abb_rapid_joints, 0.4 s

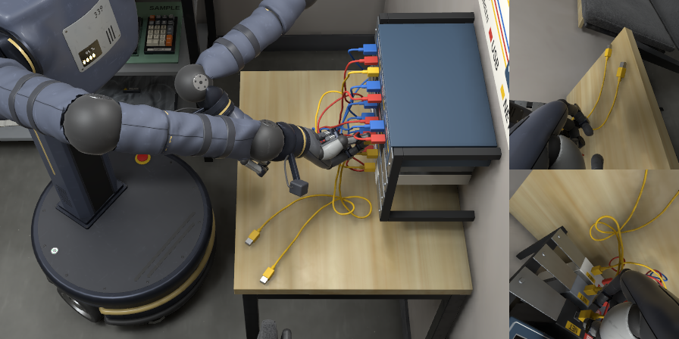R joints 113 4 -134 79 12 4 -62, 662 140 190, 56 83 5, -5 9 -99, 0, tips 15 38 123, 16 59 125, 7 45 63, -10 42 56, -22 41 51. L joints 81 23 -95 122 34 -99 59, 478 54 80, 23 44 -87, -89 47 0, 15, tips 17 -25 107, 17 -68 107, 7 -44 74, -10 -40 66, -22 -39 60. Torso joints 647. Camera 1019 -656 1394, -34 43 -84, 81 58 -3
T_ROB_R: MoveAbsJ [112.6,4.1,-133.6,79.0,11.6,4.2,-62.1], vmax, fine, tool0;
T_ROB_R: g_MoveTo 0.0;
T_ROB_R: Set_thumb [14.8,37.8,123.5];
T_ROB_R: Set_index [15.7,59.0,124.8];
T_ROB_R: Set_middle [6.6,44.9,63.1];
T_ROB_R: Set_ring [-10.2,42.1,56.5];
T_ROB_R: Set_little [-21.7,41.2,51.3];
T_ROB_L: MoveAbsJ [81.0,23.1,-95.2,121.7,33.5,-98.7,58.9], vmax, fine, tool0;
T_ROB_L: g_MoveTo 15.3;
T_ROB_L: Set_thumb [17.1,-25.5,106.5];
T_ROB_L: Set_index [17.2,-67.7,107.3];
T_ROB_L: Set_middle [6.6,-43.8,74.0];
T_ROB_L: Set_ring [-10.0,-40.0,65.8];
T_ROB_L: Set_little [-21.6,-38.6,59.7];
Set_torso [646.6];

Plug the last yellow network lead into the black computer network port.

T_ROB_R: MoveAbsJ [110.4,3.4,-132.4,74.6,11.6,6.9,-61.9], vmax, fine, tool0;
T_ROB_R: g_MoveTo 0.2;
T_ROB_R: Set_thumb [19.6,69.9,107.4];
T_ROB_R: Set_index [22.7,27.2,107.8];
T_ROB_R: Set_middle [6.5,44.3,63.6];
T_ROB_R: Set_ring [-9.9,41.8,56.5];
T_ROB_R: Set_little [-21.2,40.8,51.7];
T_ROB_L: MoveAbsJ [80.9,23.4,-95.2,121.6,33.5,-98.3,58.8], vmax, fine, tool0;
T_ROB_L: g_MoveTo 15.0;
T_ROB_L: Set_thumb [17.5,-25.3,106.6];
T_ROB_L: Set_index [17.7,-68.0,107.8];
T_ROB_L: Set_middle [6.6,-43.9,74.1];
T_ROB_L: Set_ring [-10.1,-39.9,65.7];
T_ROB_L: Set_little [-21.4,-38.6,59.7];
